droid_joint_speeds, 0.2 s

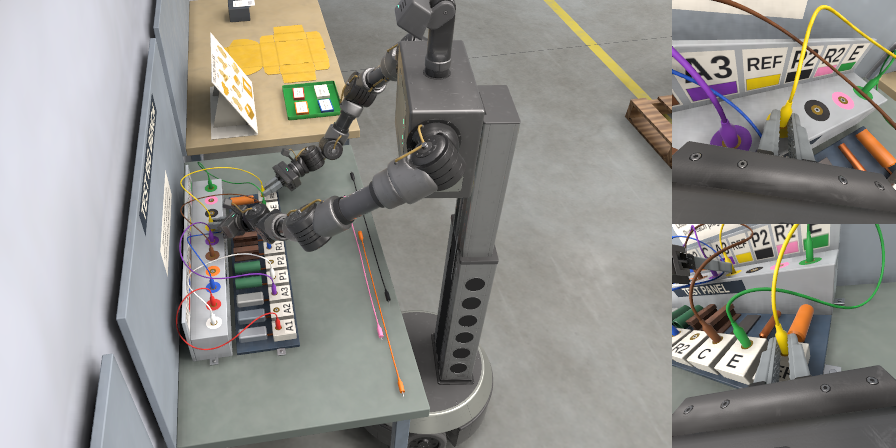R joints 31 43 -92 67 36 12 -115, 568 -291 56, 80 53 -28, 55 -83 0, 12. L joints 55 0 -106 50 14 -27 -96, 706 -58 119, 81 -39 -44, -44 -90 0, 12. Torso joints 910. Base. Camera 290 1429 1494, 1 -73 -68, -100 0 -2

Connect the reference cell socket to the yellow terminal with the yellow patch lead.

[0.01, 0.01, 0.00, 0.01, -0.02, -0.01, 0.01, 0.76, 0.00, 0.00, 0.01, 0.01, -0.02, -0.02, 0.00, 0.76, 0.000, 0.000, 0.000, 0.00]
